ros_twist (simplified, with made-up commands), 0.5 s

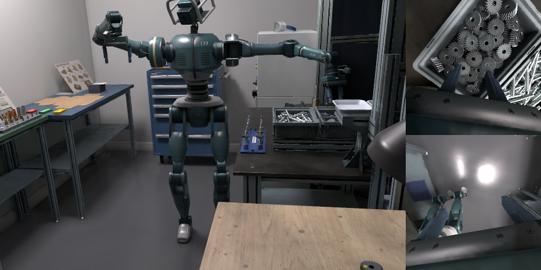R 309 -368 1227, 0 0 -100, 0 -100 0, 110. L 358 715 1002, 27 10 -96, 37 -93 1, 49. Base. Camera 2158 184 1410, -95 -7 -30, -6 100 -4

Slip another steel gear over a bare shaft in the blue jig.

right_twist: {linear: {x: 0.000, y: 0.000, z: 0.000}, angular: {x: 0.00, y: 0.00, z: 0.00}}
right_gripper: {position: 0.110}
left_twist: {linear: {x: 0.041, y: 0.017, z: -0.083}, angular: {x: -0.05, y: 0.08, z: 0.00}}
left_gripper: {position: 0.049}
cmd_vel: {linear: {x: 0.000, y: 0.000}, angular: {z: 0.000}}
